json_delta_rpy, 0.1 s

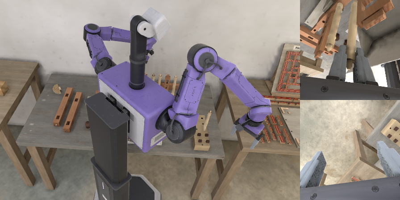R 353 -414 390, 0 0 -100, 0 100 0, 94. L 349 356 331, -47 5 -88, -14 -99 2, 17. Base. Camera -478 -581 1276, 52 49 -69, 73 -68 7

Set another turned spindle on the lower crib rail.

{"left": {"position": {"x": -0.4, "y": 0.4, "z": -4.4}, "grip": 0.00}}
